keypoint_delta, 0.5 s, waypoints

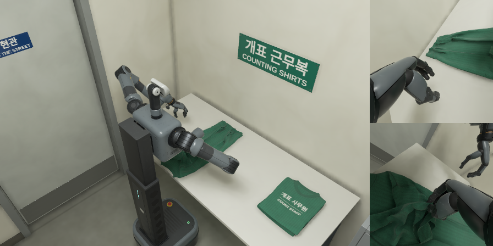R -37 1574 1555, -1 100 -1, -51 0 86, 0, tips 17 45 120, 24 57 124, 6 56 123, -13 53 121. L -90 1506 1824, -1 100 0, -98 -1 -20, 44, tips 16 -17 123, 26 -77 124, 6 -78 125, -15 -77 121. Base. Camera 1668, -2 65 76, 100 4 0

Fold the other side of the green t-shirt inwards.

R523479487500500499500500499t503517492i499485494m500495498r500500500 L500500500496500499505500501t500500500i500500500m500500500r500500500 B500500500
